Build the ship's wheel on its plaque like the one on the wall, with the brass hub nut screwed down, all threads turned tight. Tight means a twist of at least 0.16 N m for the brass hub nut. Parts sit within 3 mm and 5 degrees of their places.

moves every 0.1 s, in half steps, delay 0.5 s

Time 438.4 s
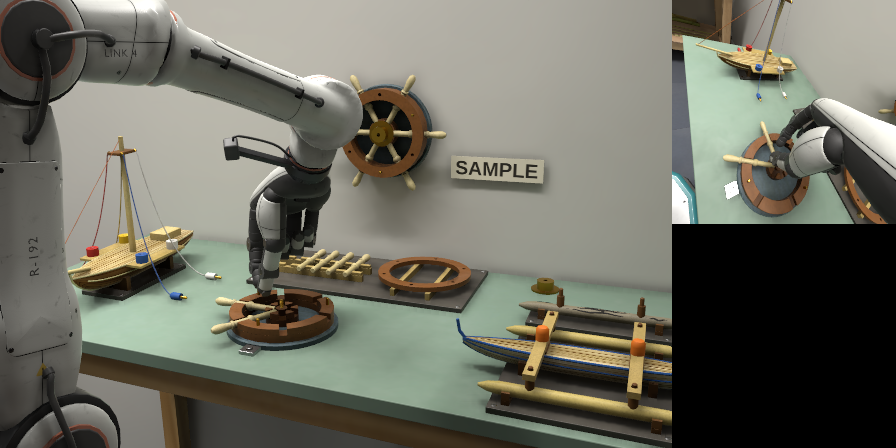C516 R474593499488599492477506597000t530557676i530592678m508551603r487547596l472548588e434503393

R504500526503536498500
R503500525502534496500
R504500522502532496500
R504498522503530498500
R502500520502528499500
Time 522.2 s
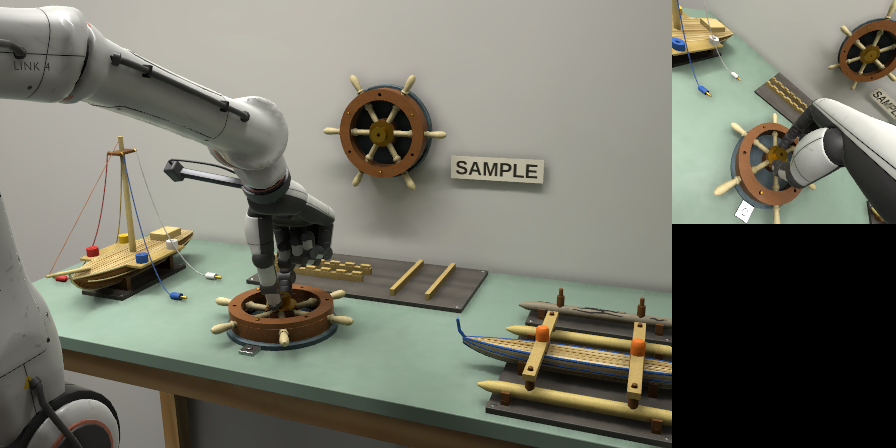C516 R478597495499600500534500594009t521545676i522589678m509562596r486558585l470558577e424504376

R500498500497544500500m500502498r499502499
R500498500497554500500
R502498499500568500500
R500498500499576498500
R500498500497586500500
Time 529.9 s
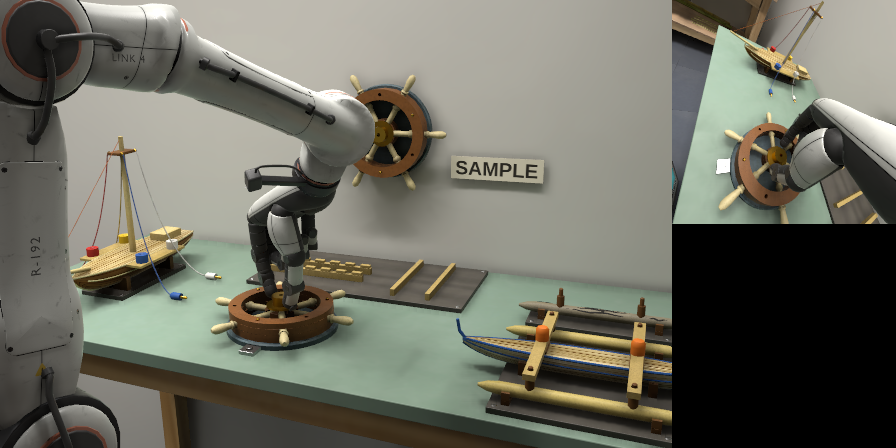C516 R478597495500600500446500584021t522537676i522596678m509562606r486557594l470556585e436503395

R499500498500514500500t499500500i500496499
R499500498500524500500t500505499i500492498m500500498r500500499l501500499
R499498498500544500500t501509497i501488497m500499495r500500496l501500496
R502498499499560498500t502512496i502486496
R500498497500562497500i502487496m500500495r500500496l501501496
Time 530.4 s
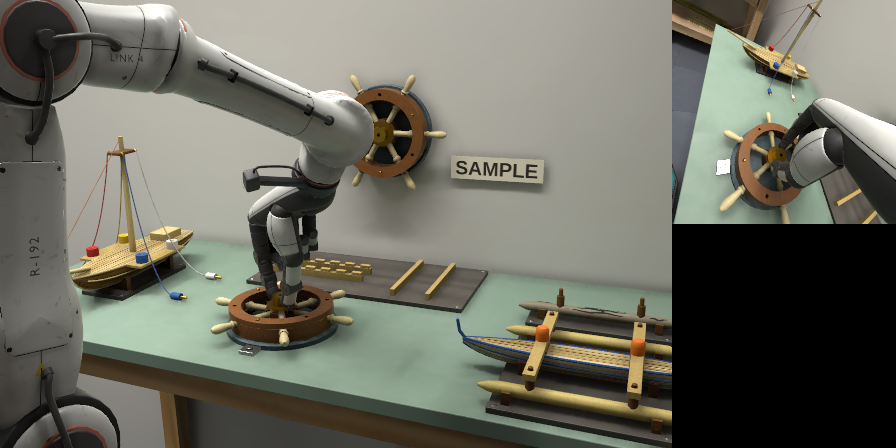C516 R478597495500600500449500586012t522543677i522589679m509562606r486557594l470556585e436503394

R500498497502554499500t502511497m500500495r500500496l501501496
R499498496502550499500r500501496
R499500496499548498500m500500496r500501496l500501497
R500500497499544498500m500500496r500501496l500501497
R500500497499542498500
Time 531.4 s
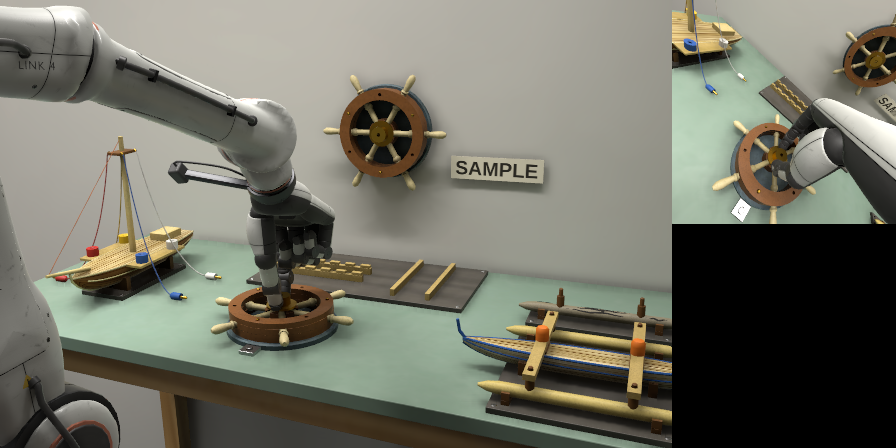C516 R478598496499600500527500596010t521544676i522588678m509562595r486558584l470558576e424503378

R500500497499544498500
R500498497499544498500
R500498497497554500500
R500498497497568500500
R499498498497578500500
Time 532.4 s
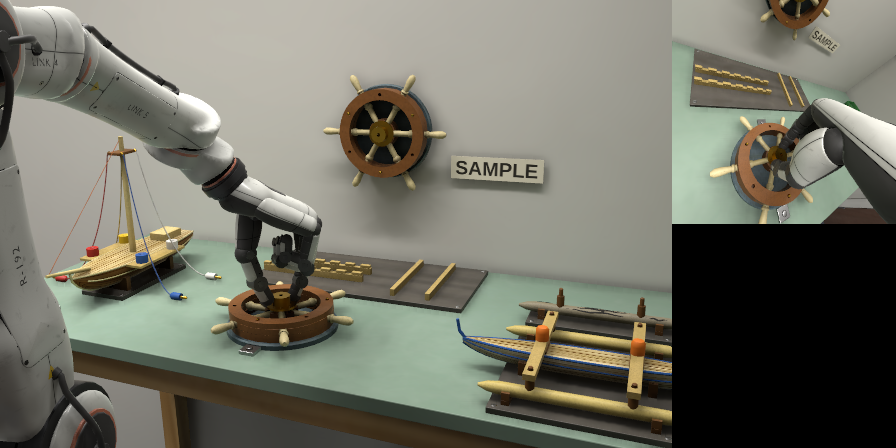C516 R478598496500600501595500530011t522545676i522588678m509564589r485560580l469560572e430503383

R500498500497596502500
R497498500498598501500
R497498500500598503500
R499498498500598503500
R500498500500596503500
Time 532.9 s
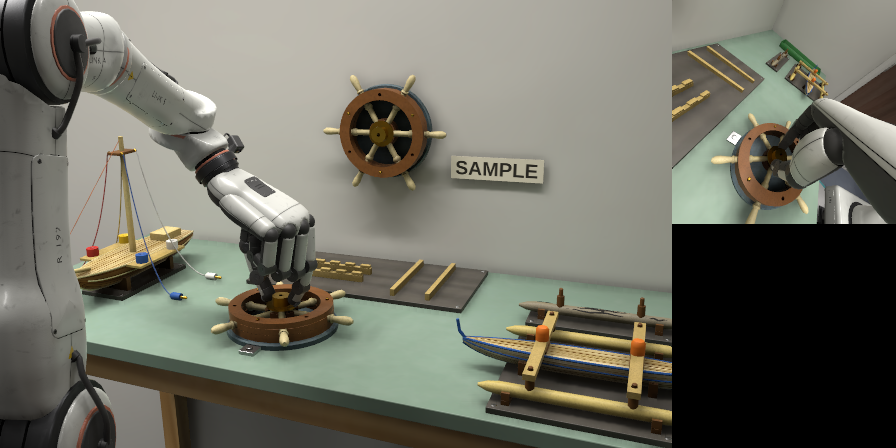C516 R478598495500600501583500445011t522544676i522588678m509564589r485560580l469560572e434505410

R498498501500598503500
R500498500501594504500
R500498500502586503500
R500498500501576502500
R499496498501558502500
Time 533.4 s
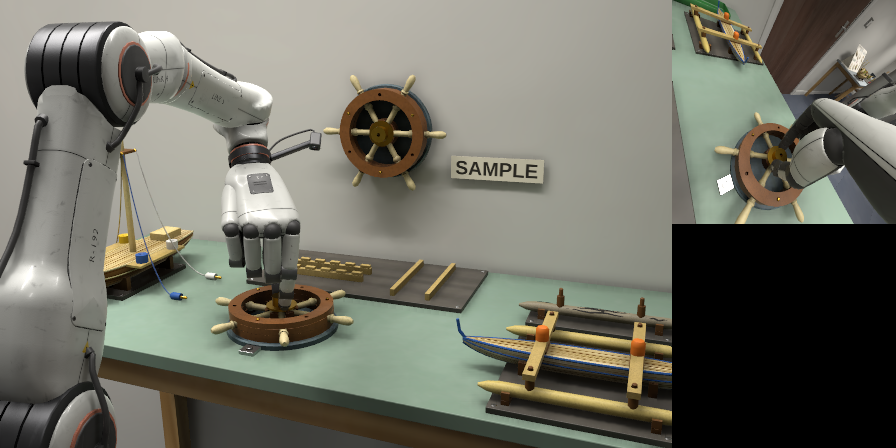C516 R478598495501600500517500401011t522544676i522588678m509564589r485560580l469560572e440512427

R500496500502536503500
hold
R499496498503504500500
hold
hold
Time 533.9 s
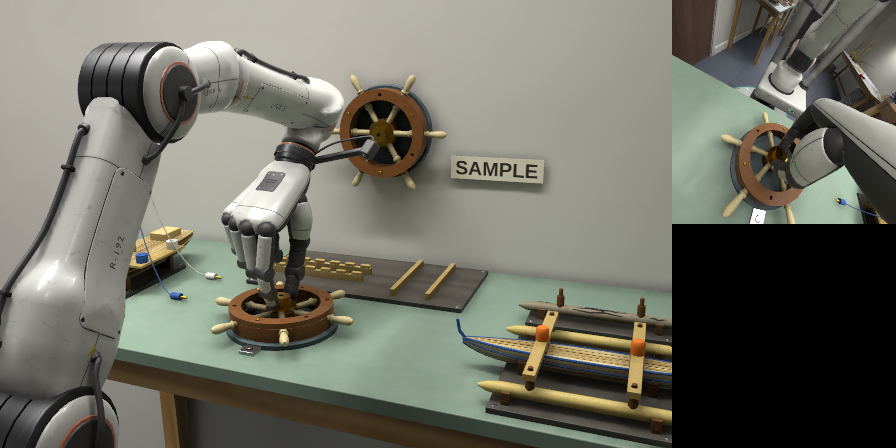C516 R478598495501600499438499421011t522544676i522588678m509564589r485560580l469560572e451517433

Rt500506499i501491498
R500496500500498500500t500501500i500498500
R500496500500496500500t500499500i500501500
R500496500502494499500t500499500i500501500
R499496498502486499500t500498500i500501500
R499496498500474500500t500497500i500502500
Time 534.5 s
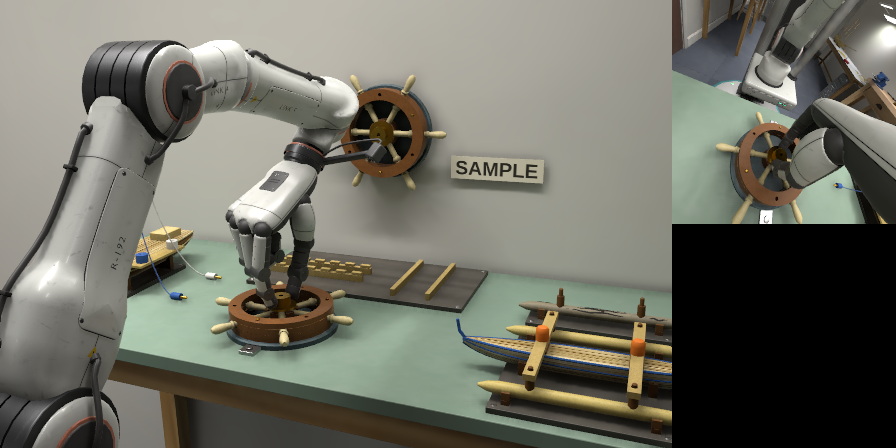C516 R478598495500600500433500426011t522544676i522588678m509564589r485560580l469560572e452517432

R499498498500454500500t500494500i500506499m500500503r500499502l500499502
R499500498500434500500m500498509r500498506l501497507
R499498498500418500500m500499506r500499505l501498505
R499498498499408498500i499501500m500498509r500498509l501498507
R499498498499404498500m500499507l501499506
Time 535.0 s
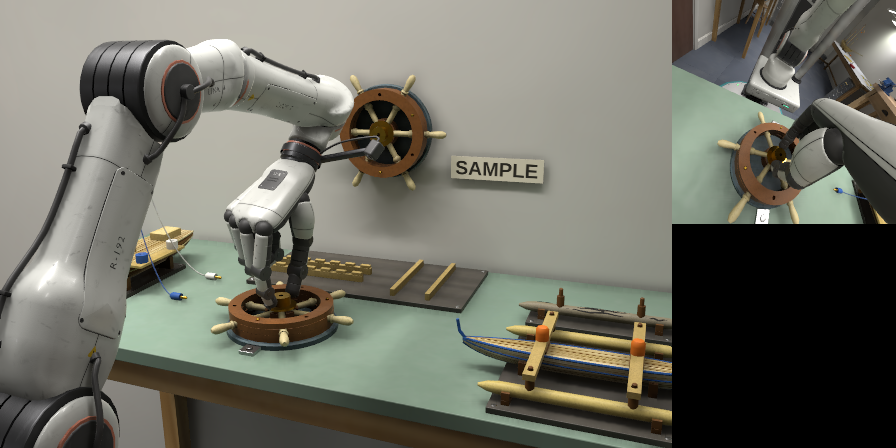C516 R478597495500600500439500421014t522542676i522591679m509564589r485560580l469560572e451517432

R499498498499404498500m500499507r500499507l501499505
R499498498500404497500i500499500r500500503
R499498498500402497500m499500503r500500502l501499501
R500498497500404497500
R500498497502404499500l500500501
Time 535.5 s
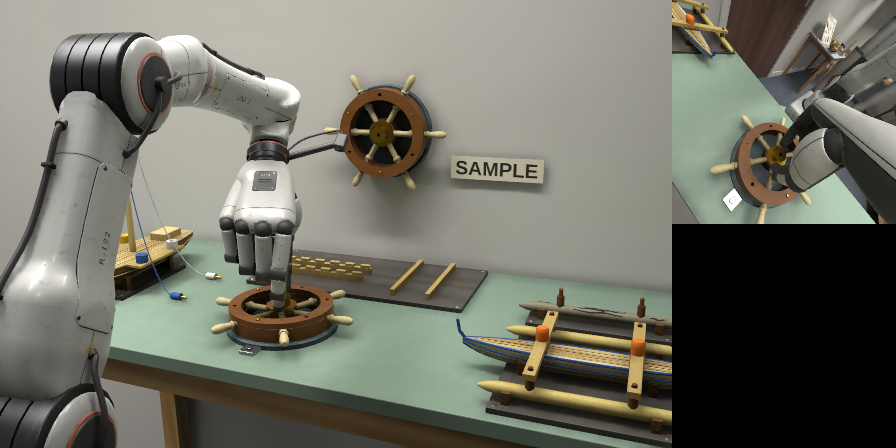C516 R478597495499600500505500400021t522537676i522597678m509562599r486558589l469556580e444515431

R500498497502406499500t500500501m500501501
R499498498502404499500
R499498498502404499500
R500498497503404500500
R500498497504412499500
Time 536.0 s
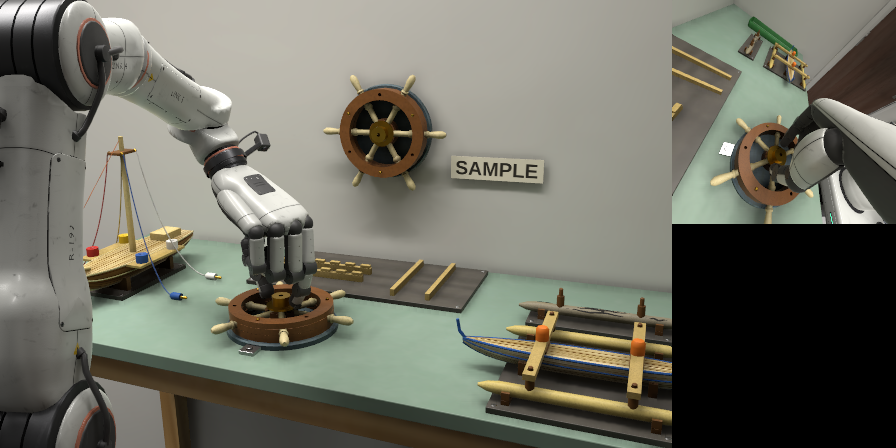C516 R478597495499600499587500450021t522537676i522597678m509561605r486557594l470555584e433505409

R500498497504418499500
R498498497504430502500
R500496497504444502500
R502496499503454500500
R502498499503458500500
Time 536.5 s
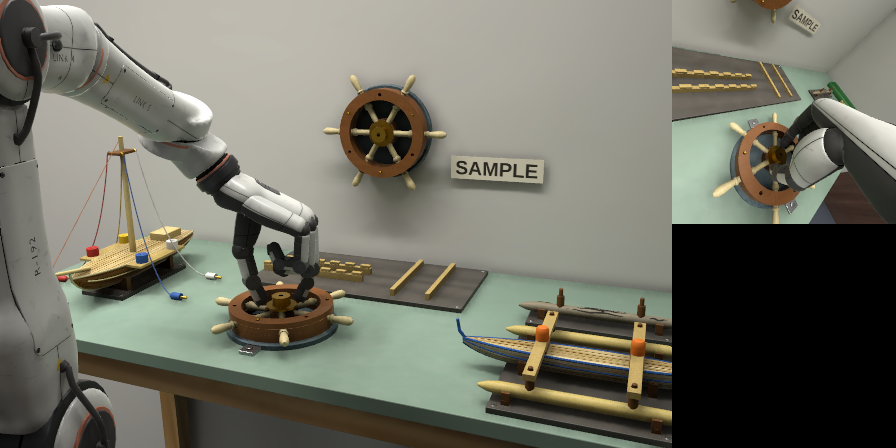C516 R478598495500600498596501528021t522537677i522597678m509562606r486557594l469556585e430503387

R500500500503458500500
R502498499504458502500
R502498499504460502500
R502498499501460502500
R500500500501462502500
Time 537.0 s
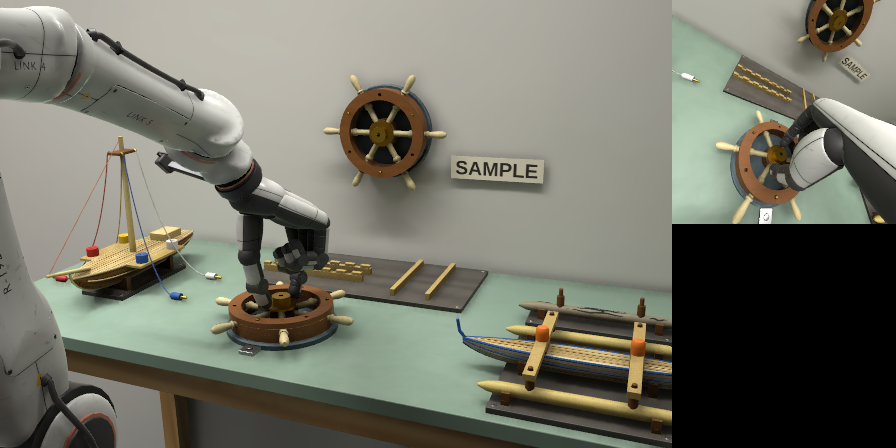C516 R478597495500600498562501579021t522537677i522597678m509562606r486557594l469556585e425504374

R500500500501460502500
R502498499501456502500
R502498499502454503500
R502498499502454503500
R500500500501452502500
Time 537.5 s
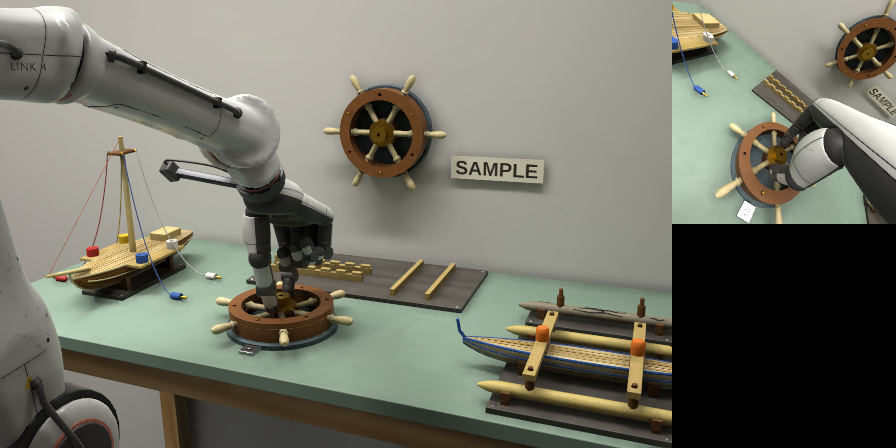C516 R478597495501600499531501595021t522537677i522597678m509562606r486557594l469556585e424504375

R500500500500442503500
R502500499500436503500
R503500500500448503500
R502500499500464503500
R502500499498482501500
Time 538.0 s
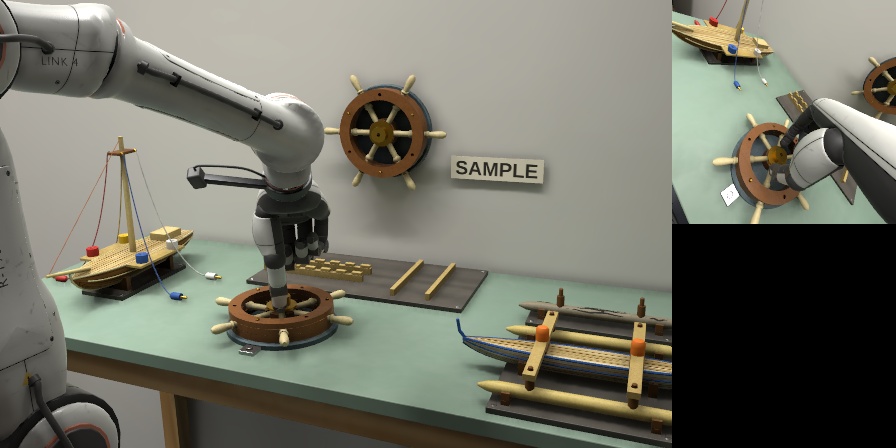C516 R478597495501600500489500599021t522537677i522597678m509562606r486557594l469556585e426503382

hold
hold
R499498498
hold
hold
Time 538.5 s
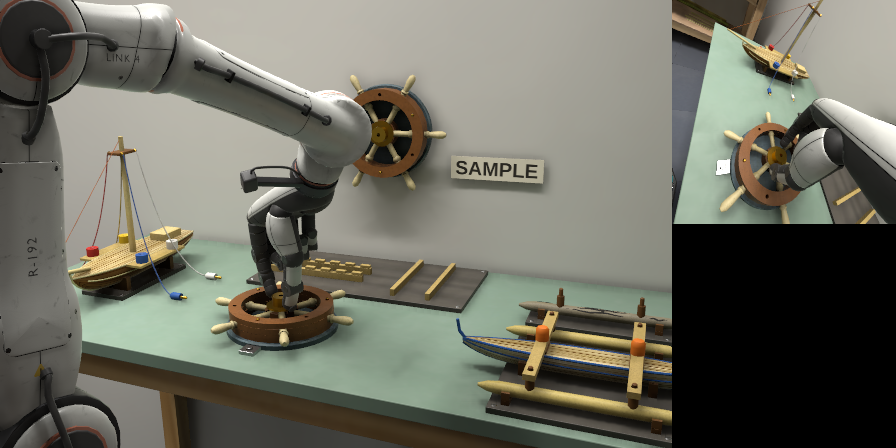C516 R478597495501600501446500584021t522537677i522597678m509562606r486557594l469556585e436503395

hold
R497498500
hold
R499500498
hold
Rt500502500
Rt500506500i500495500
hold
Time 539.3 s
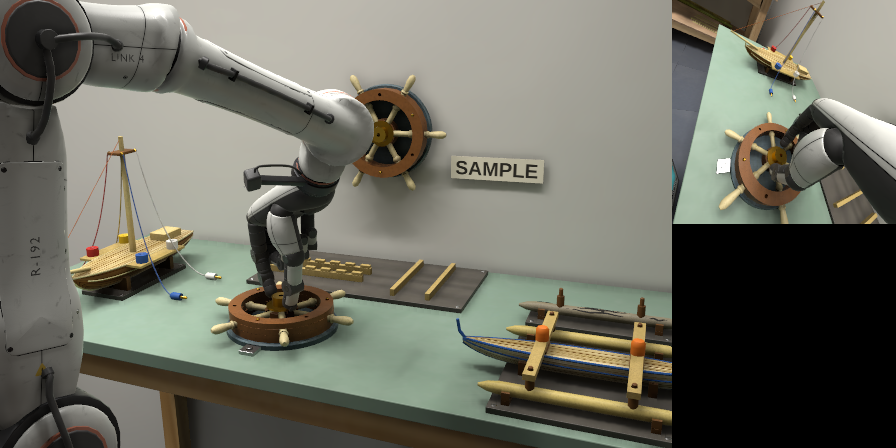C516 R478597495500600500446500584021t522537677i522597678m509562606r486557594l469556585e436503395

R500500500500502500500t500506500i500494500
Rt499505500i500494500
R499500498500502500500t499500500i500494500
R499500498500504500500i500494500
R500500500500512500500t500505499i500496499
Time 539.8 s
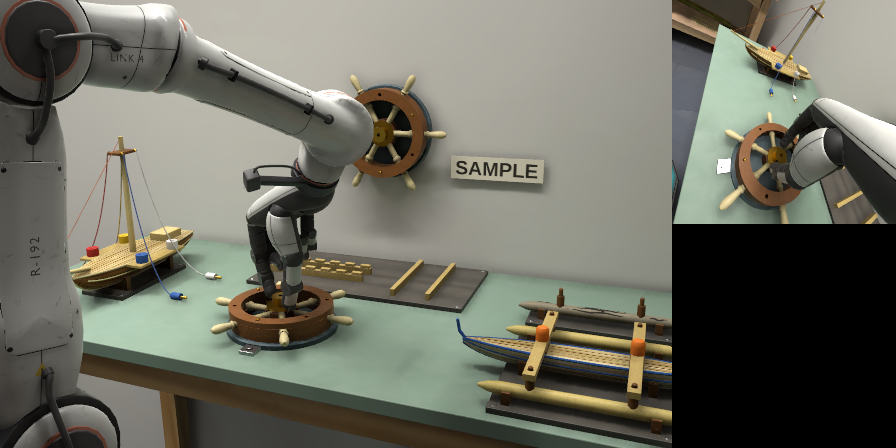C516 R478597495500600500446500584016t522540677i522594678m509562606r486557594l469556585e436503395

R502500499500520500500t501512497i501493497m500500497r500500497l501500497
R500500497500536500500t502516496i502489496m500499495r500500496l501501496
R500498497500556500500t502516496i502488496m500499495r500500496
R499498498502562499500t502514496i502487496m500500495r500500496l501501496
R499498498502556499500m500500495r500500496
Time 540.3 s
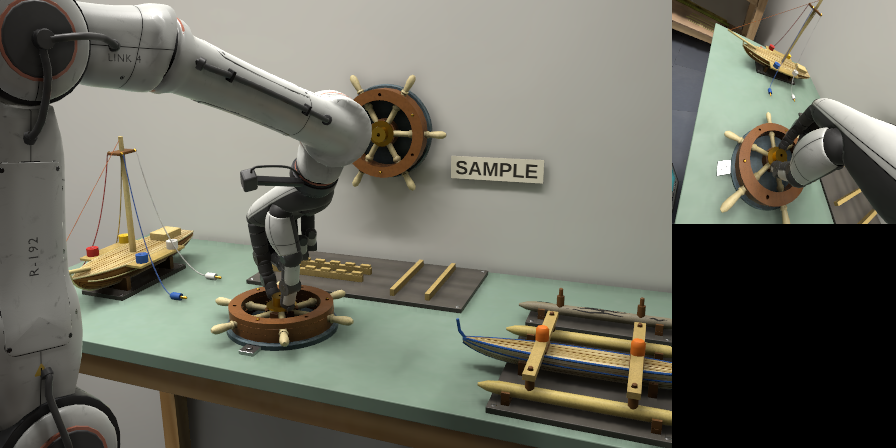C516 R478598495500600500449500586012t521542677i522588679m509562606r486557594l469556585e436503394

R499500498500548497500m500500496r500501496l501501497
R499500498499546498500m500500496r500501496l500501497
R499500498499546498500m500500496r500501496l500501497
R500500497499544498500
R500500497499540498500m500500496r500501496l500501497
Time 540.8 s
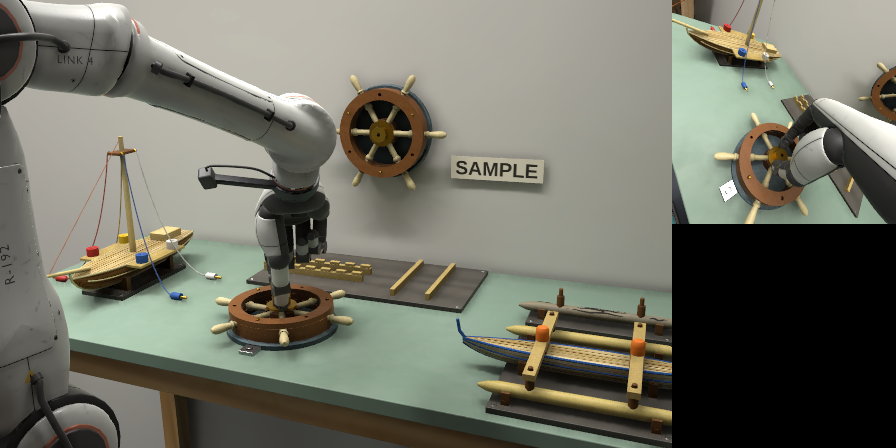C516 R478598495499600500494500600009t520545677i522589678m509562598r486557588l470557579e427503383

R500500497499540498500
R499500498499540498500m500501497r499502498l500501498
R499500498499540498500
R500500497497542500500t503512497m500502498r499502499
R500500497497544500500
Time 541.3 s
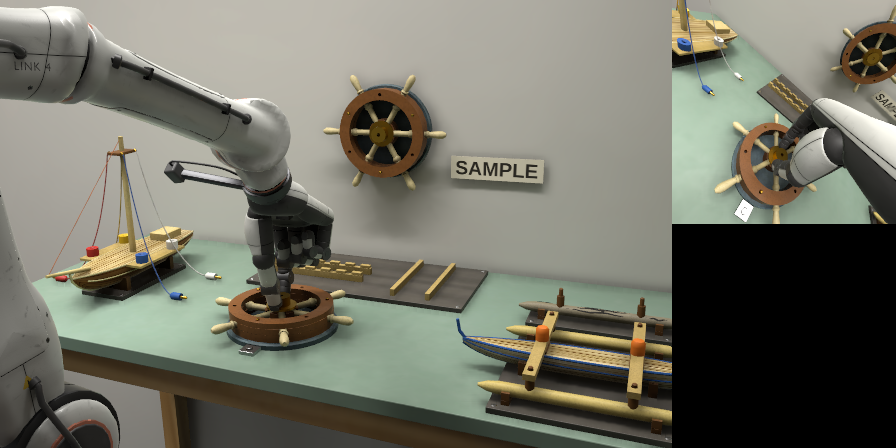C516 R478598495499600500535500594009t521546676i522589678m509562593r486558582l470558575e424504376

R502500499497544500500
R500500497497548500500
R500498497497560500500
R502498499497572500500
R500498500497582500500
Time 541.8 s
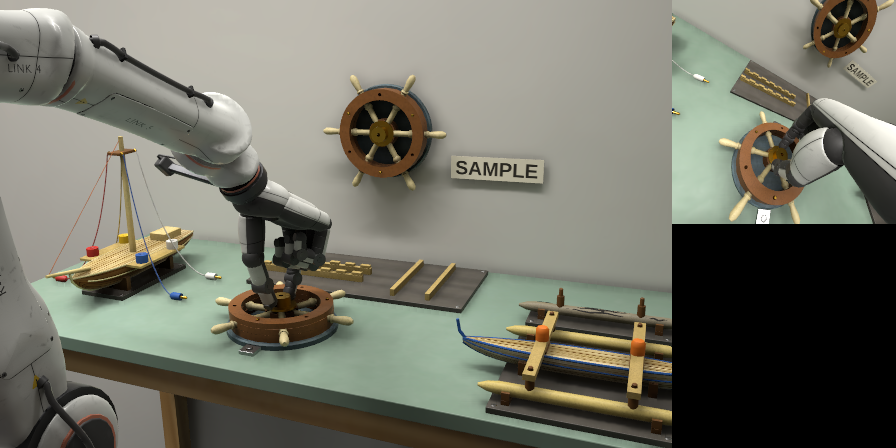C516 R477598495499600501568500573010t522546676i522590678m509564589r485560580l469559573e425504374

R500498500497590500500
R500498500497594500500
R499498498496594501500
R499498498497594502500
R499498498497598502500t499512497r500501499
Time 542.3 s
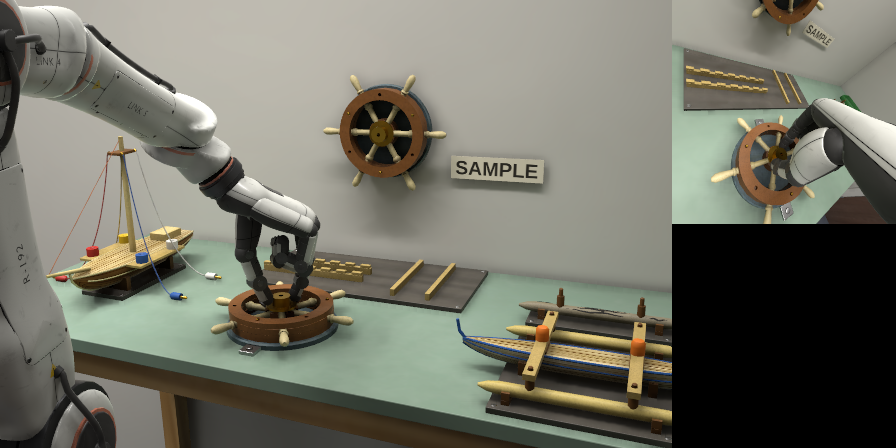C516 R478598496499600501595500530010t523546677i522590678m509564589r485560580l469559573e429503381

R499498498497596502500
R499498498498596504500
R498498497500596503500
R498500497500596503500
R498500497500594503500
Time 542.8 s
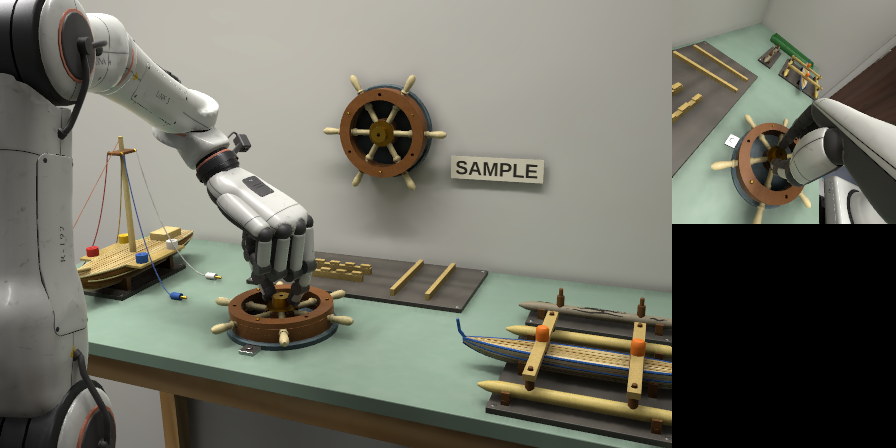C516 R478598496501600501583500445010t523546677i522589678m509564589r485560580l469559573e433505407

R498500497500594503500
R498500497501590504500
R499498498501582504500
R497498500502564503500
R496498498501544502500
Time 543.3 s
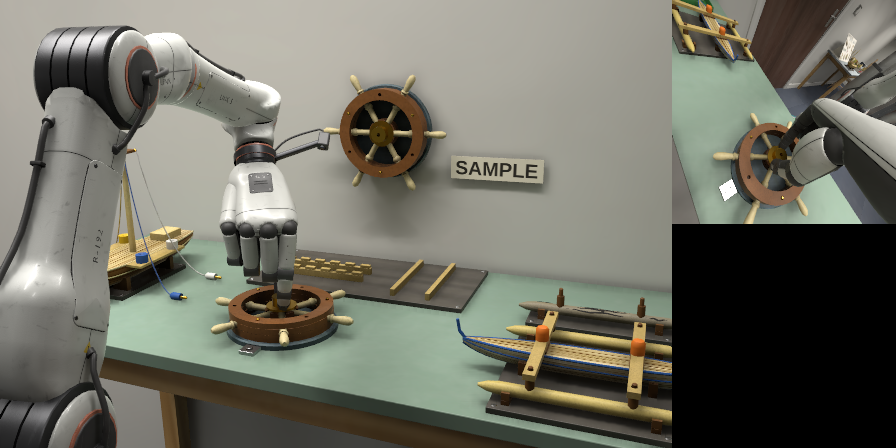C516 R478598496501600500507500400010t523546677i522589678m509564589r486561580l469559573e441513429

R496498498501524502500
hold
hold
R499498498500500500500
hold
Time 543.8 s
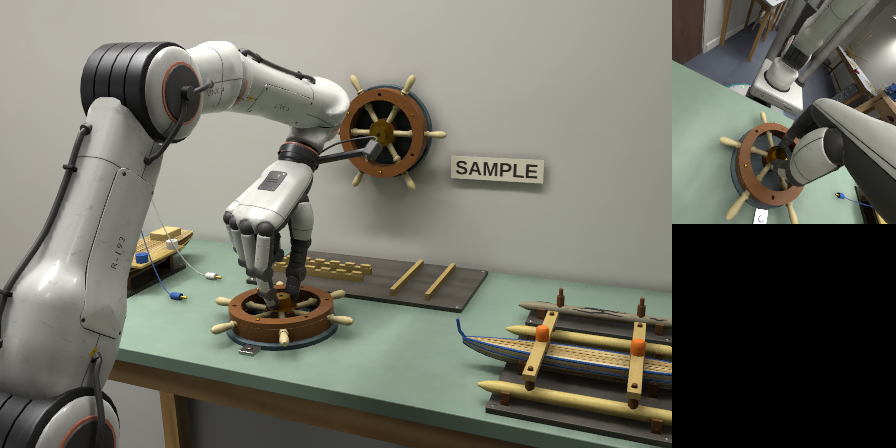C516 R478598495501600499438500422010t523545677i523589678m509564589r486561579l469559573e451517433

hold
hold
hold
R499498498500500500500
hold
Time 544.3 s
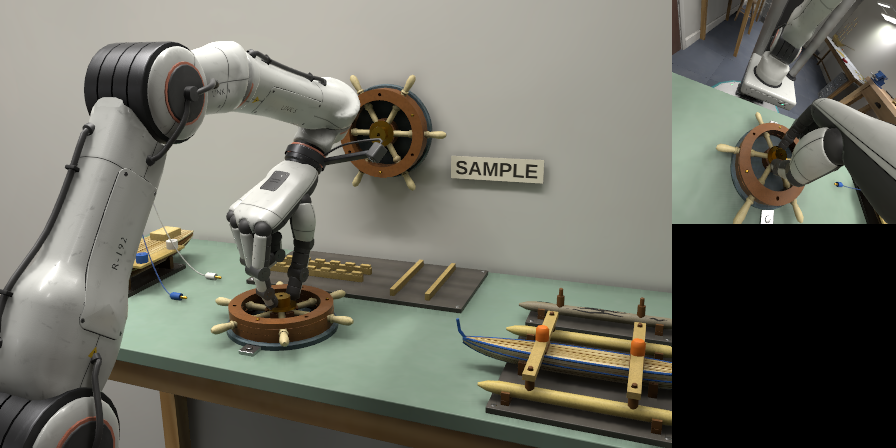C516 R478598495500600498431499427010t522545677i523588678m509564589r486561579l469559573e452517432

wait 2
R497498500503496500500t500507498i501492498
R496496498504492499500t500501500i500499500
R496496498503492500500t500499500i500501500
R497498500501490502500t500499500i500501500r501500500l499500500
R499498498500484500500t499499500i500502500
R499498498502474499500t499498500i499502500
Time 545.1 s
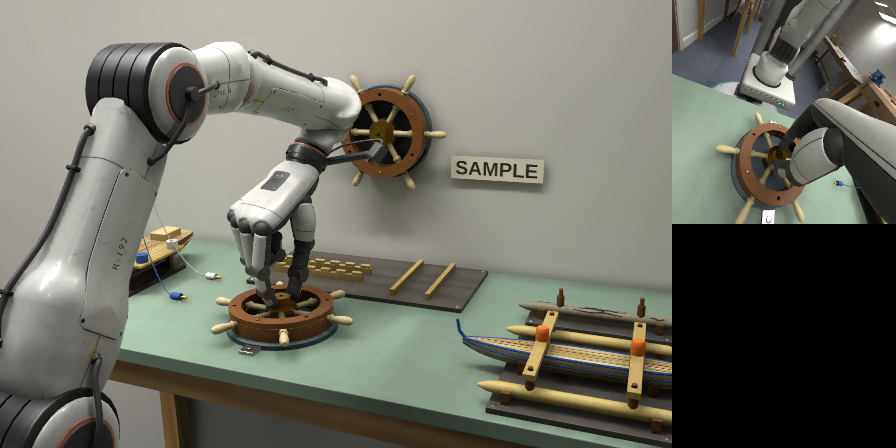C516 R478598495500600498431499428010t522545677i523589678m509564589r486561579l469559573e452517433

R499498498502454499500t499493499i500506499m500498504r499499502l501500502
R499498498500432500500i499504499m500499506r500495505l502496505
R499498498499416498500t499496500i499503500m500499511r499497509l501498504
R500500497499406498500m500498510r500499505l501498507
R500498497499404498500t500501500m500497506r500500503
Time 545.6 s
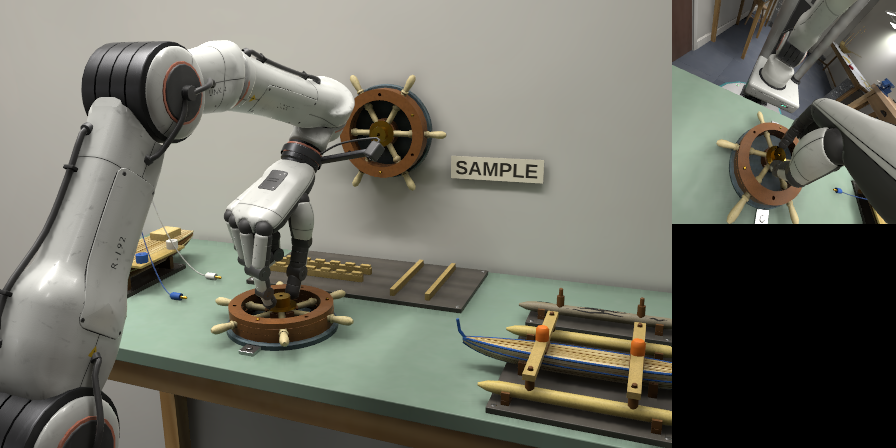C516 R478597495500600500439500421014t523542677i523591678m509564589r487561580l468559572e451517432

R500498497500402497500m500499504r500500503l501499506
R499498498500402497500m499501503
R499498498500404497500m499501503r500500503
R499496498500402497500m500501502r500500503l501500501
R500496497502404499500m500501502r500500503
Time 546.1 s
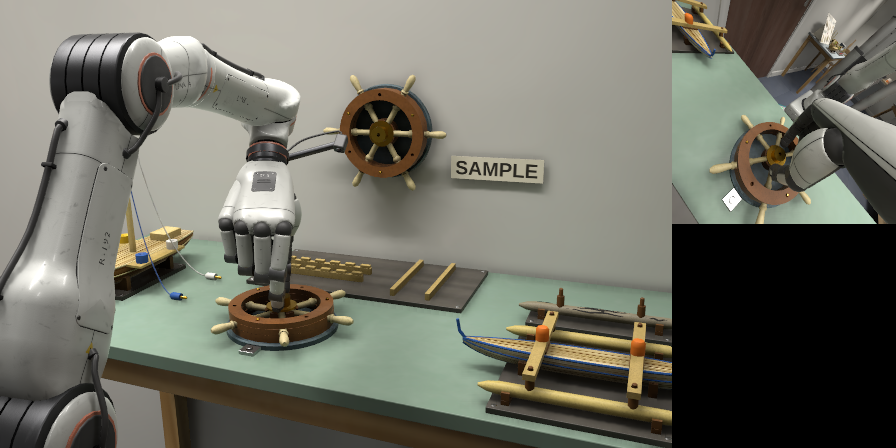C516 R478597495499600500505500400021t521536677i521597678m509561601r486558587l469556579e444515431

R500498497502402499500
R500498497502404499500
R499498498502406499500
R500498497503406500500
R500498497503410500500
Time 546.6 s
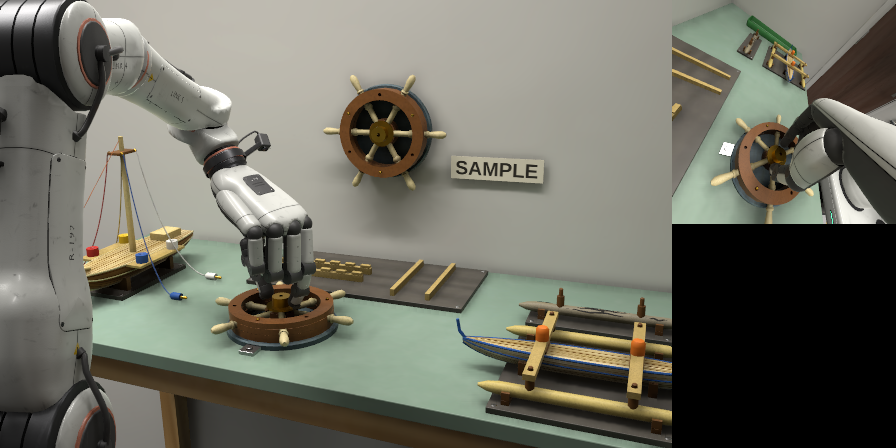C516 R478597496499600500582500443020t522537677i521596678m509561604r486557592l470556584e434507414

R500498497504416499500
R499498498504428499500
R500498497504446499500
R500498497503454500500
R500498497503456500500
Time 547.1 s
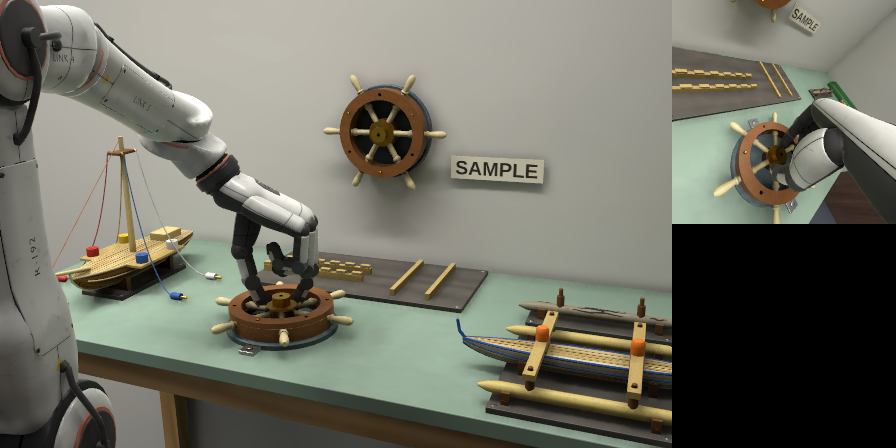C516 R478598495499600498596501528021t522537677i521596678m509562605r486557593l470556584e430503387

R502498499504456502500
R502498499504460502500
R502498499503460500500
R500498500501460502500
R500500500501460502500
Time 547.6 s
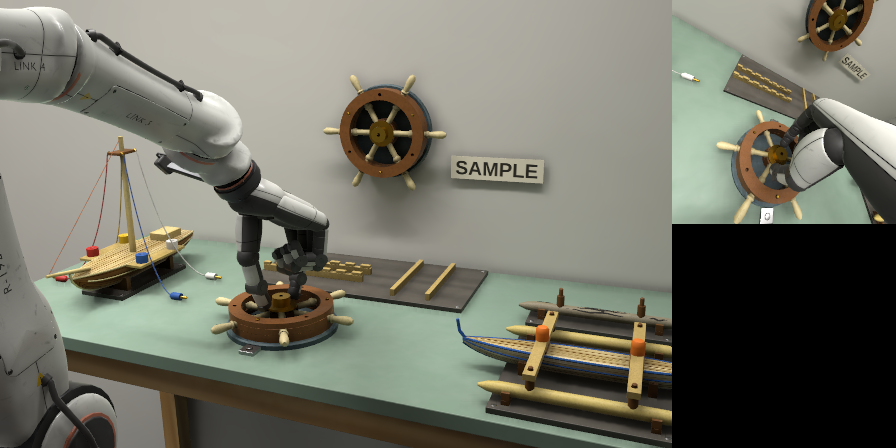C516 R477598495500600498562501579021t522537677i521596678m509562605r486557593l470556584e425504374

R502500499501460502500
R502498499501456502500
R503498500501454502500
R503500500501454502500
R502500499501450502500
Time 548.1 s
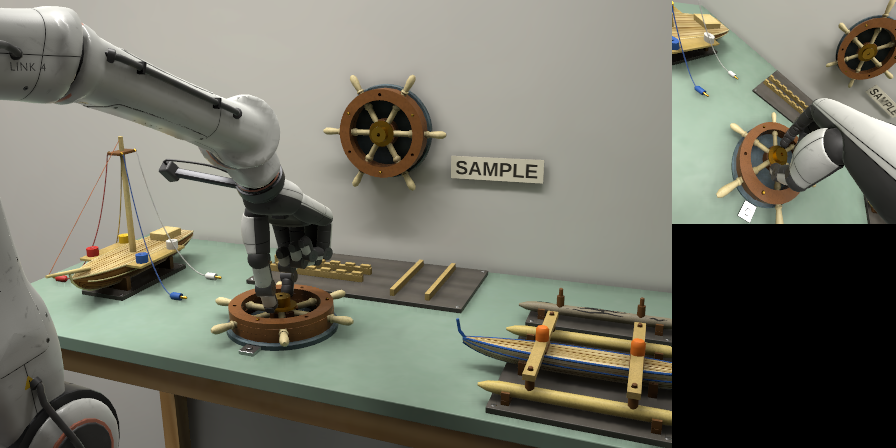C516 R477597495500600499531501595021t522537677i521596678m509562605r486557593l470556584e424504375

R500498500501442502500
R502500499500436503500
R502500499500446503500
R502500499500464503500
R502500499500482503500
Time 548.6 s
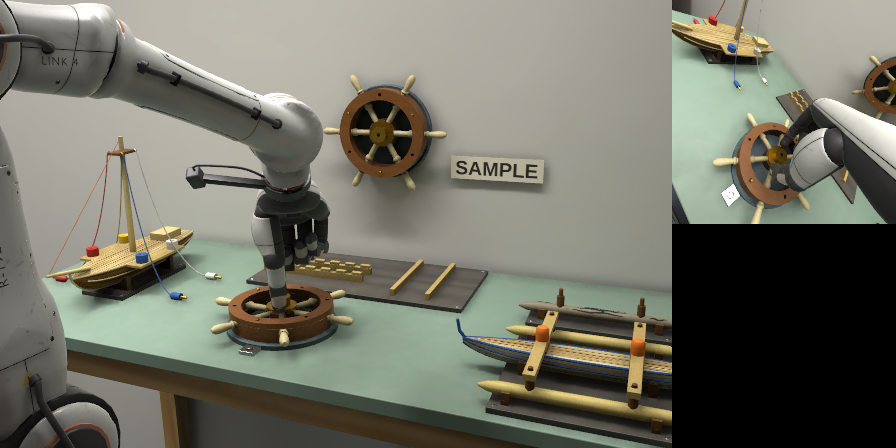C516 R478598495501600500490501599021t522537677i521596678m509562605r486557593l470556584e426503382

hold
R499500498498500501500
hold
Rt500502500i500497500
R502500499t500505500i500494500
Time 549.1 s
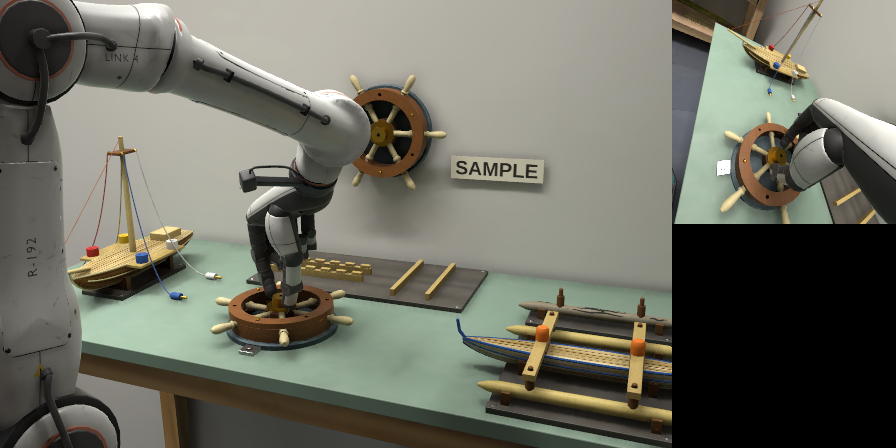C516 R478597495500600501446500584021t522537677i521596678m509562605r486557593l470556584e436503394

hold
R500500500t499504500i500494500
R499500498500502500500t499504500i500494500
R499500498500504500500i501494500
R499500498500506500500t501500500i500498499
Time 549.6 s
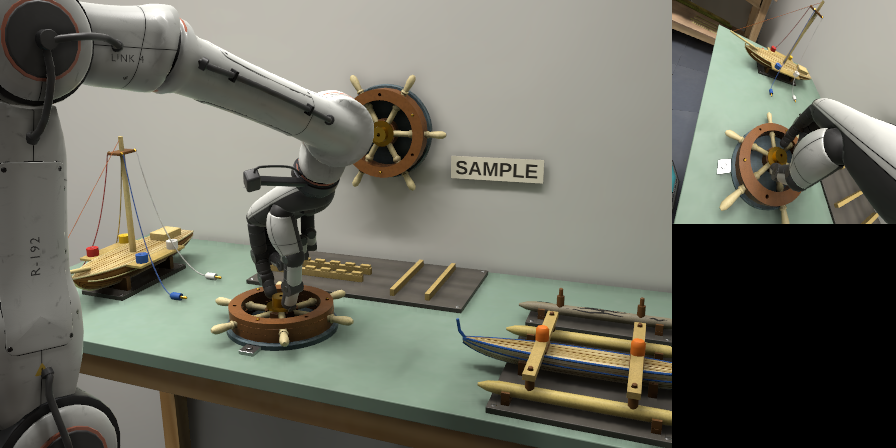C516 R478598495500600500446500584017t522539677i522594678m509562605r486557593l470556584e436503395

R500500500500514500500t501505499i501494498m500500498r500500499l500500499
R500500497500526500500t501510497i501490496m500499495r500500496l500500496
R500498497502544499500t502513496i502488496l501500496
R499498498502560499500t502512497m500500495r500500496l501501496
R499498498500562500500i502487497m500500495r500500496l501501496
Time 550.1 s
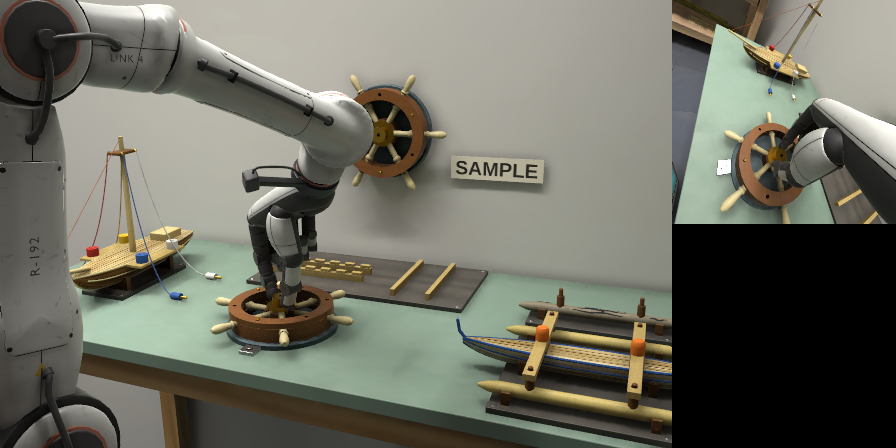C516 R478598495500600500448500586011t521543677i522588679m509562605r486557593l470556584e436503394

R499498498499554498500r500500496
R499500498499548498500m500500496r500501496l500501497
R498500497500548497500m500500496r500501496l500501497
R499500496499544498500
R499500496499542498500m500500496r499501496l500501497
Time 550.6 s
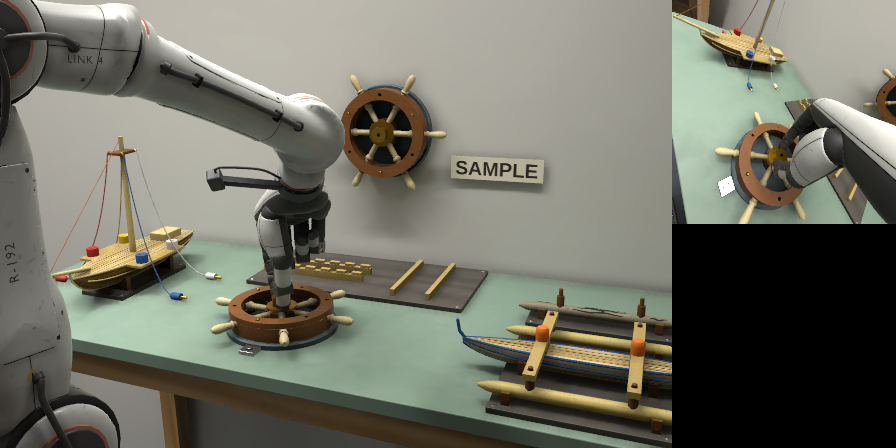C516 R478598495499600500483500598009t521544676i522588678m509562600r486557589l470556580e430503387

R500502497499540498500
R499502498499540498500m500501497r499502498l500501498
R499500498497540500500
R500500497497542500500m500502498r500502499l500501499
R500502497499544498500
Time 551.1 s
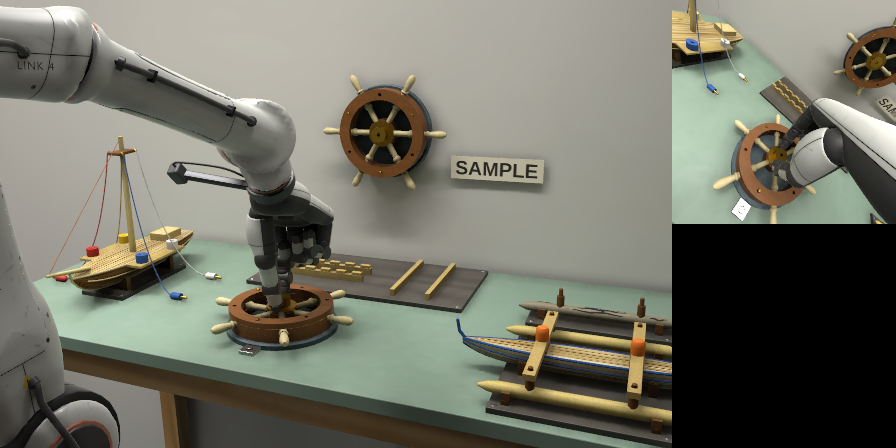C516 R478598495499600500527500596009t521545676i522588679m509562594r486558583l470558575e424503377

R499500496499544498500
R500500497497546500500
R500500497497552500500
R499500498497566500500
R499500498498576501500
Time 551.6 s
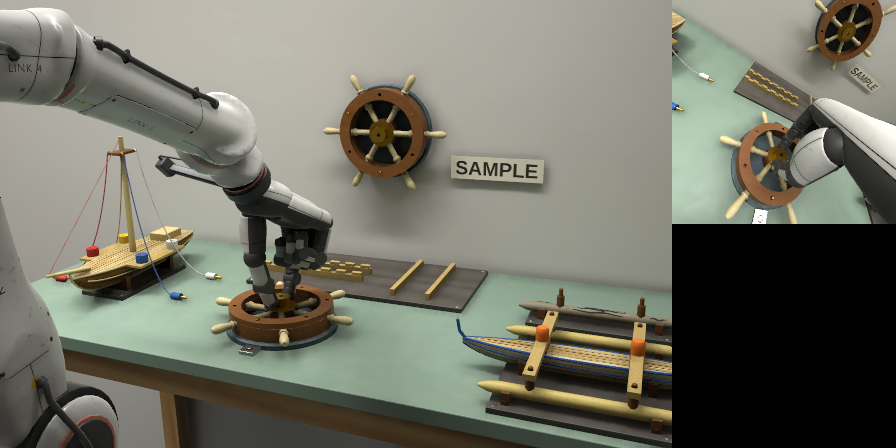C516 R478598496499600501561500580010t521545676i522588679m509564589r486560580l469559572e424504374

R499500498498586501500
R499500498497594500500
R499500498496596501500
R499498498497598502500
R499498498497596502500
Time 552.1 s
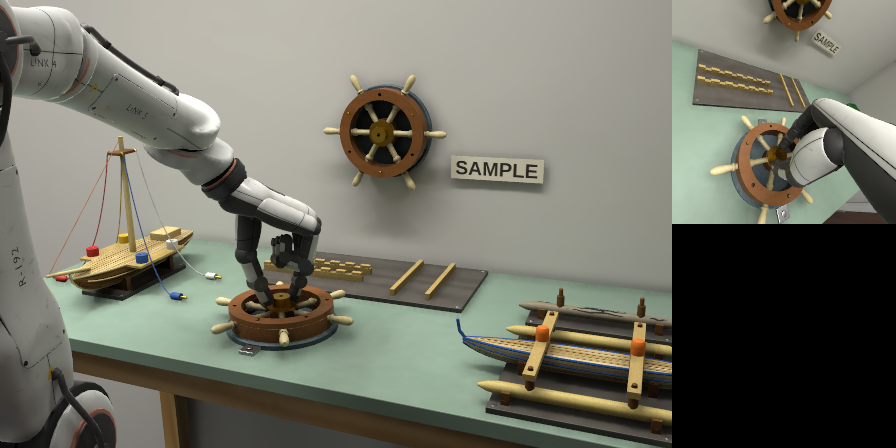C516 R478598496500600501592500539010t522545676i522588679m509564589r486560580l469560572e428503379

R499500498497596502500
R499500498497598502500
R499498498497596502500
R499498498500596503500
R499500498500596503500
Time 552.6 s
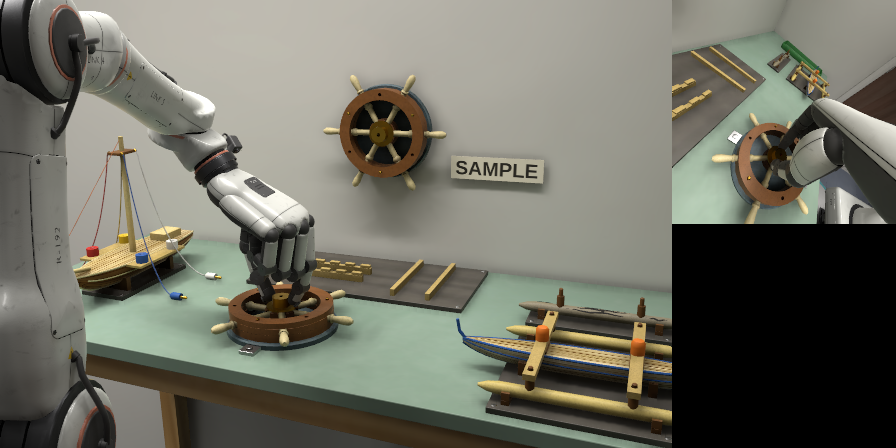C516 R478598496500600502589500454010t522545676i522588679m509564589r486560580l469560572e433504404

R499500498500594503500
R499498498500592503500
R499500498501588502500
R499500498502578503500
R499498498502558503500
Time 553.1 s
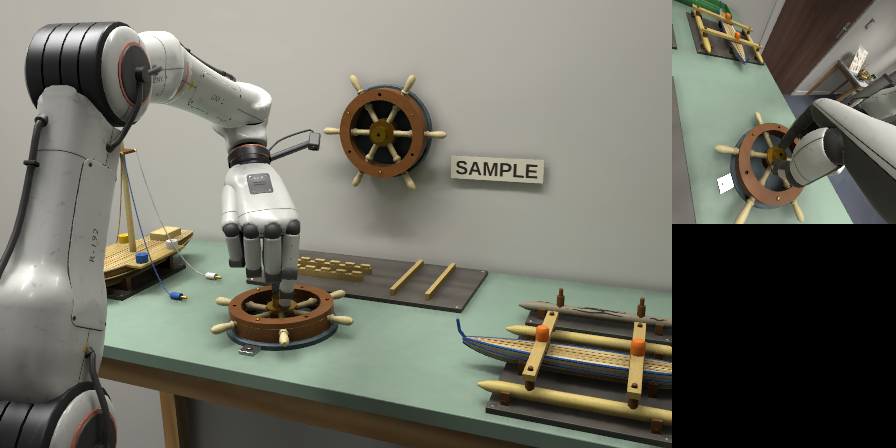C516 R478598495501600500518500402010t522545676i522588679m509564589r486560580l469560572e440512427

R499498498501538502500
hold
R499498498503504500500
hold
hold
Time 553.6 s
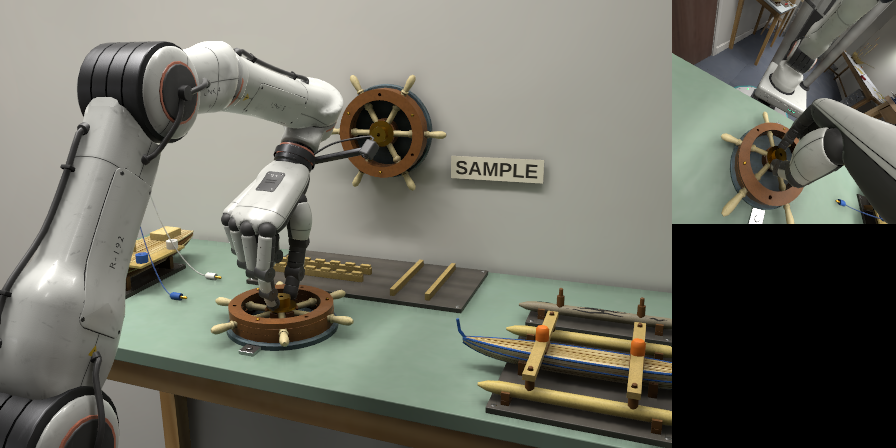C516 R478598495500600499438499421010t523545676i522588679m509564589r486560580l469560572e451517433

Rt499508498i501490497
R499496498500496500500t500502499i500497499
R497496500500494500500t500499500i500501500
R497498500502492499500t500499500i500502500
R499498498502484499500t500498500i500502500
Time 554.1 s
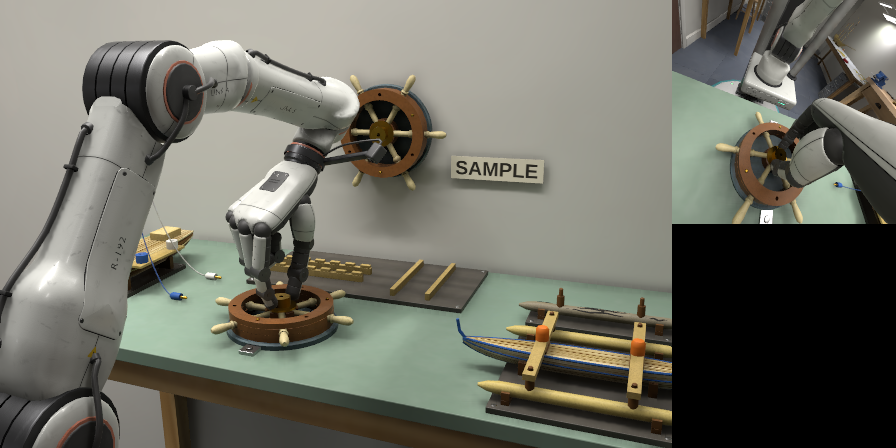C516 R478598495500600500432500427010t523545676i522588679m509564589r486560580l469560572e452517432

R500498497500474500500t500498500i500502500
R500498497500454500500t500494500i500506500m500500503r500499502l500499502
R500498497500434500500t499495500i499506500m500498507r500499505l501498505
R499498498499418498500t499497500m500496508r500499505l502496506
R499498498499406498500m499500507r500498509l501499505
R499498498500404497500m499501506l500500505
